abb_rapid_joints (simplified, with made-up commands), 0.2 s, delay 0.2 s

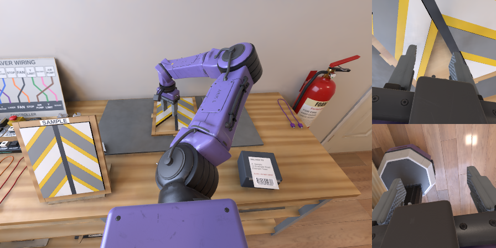R joints 170 -16 -18 130 40 -55 -19, 377 -312 146, 0 0 -100, 0 -100 0, 94. L joints 125 45 -92 94 88 -78 -62, 21 712 59, 0 0 -100, 77 -64 0, 51. Torso joints 634. Base. Head 86 45. Camera 55 81 592, 5 71 -71, 100 -7 0
T_ROB_R: MoveAbsJ [169.5,-15.7,-18.3,129.9,39.5,-55.4,-18.6], v10, fine, tool0;
T_ROB_R: g_MoveTo 94.0;
T_ROB_L: MoveAbsJ [124.9,45.2,-91.6,94.3,87.6,-77.5,-62.3], v10, fine, tool0;
T_ROB_L: g_MoveTo 50.9;
Set_torso [633.7];
Set_base [0.0,0.0,0.0];
Set_head [86.0,45.0];

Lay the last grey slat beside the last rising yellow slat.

T_ROB_R: MoveAbsJ [169.4,-15.6,-18.3,129.9,39.5,-55.2,-18.7], v10, fine, tool0;
T_ROB_L: MoveAbsJ [121.1,43.0,-84.3,80.3,84.8,-81.4,-22.6], v300, fine, tool0;
T_ROB_L: g_MoveTo 65.9;
Set_torso [634.6];
Set_base [0.1,0.0,0.0];
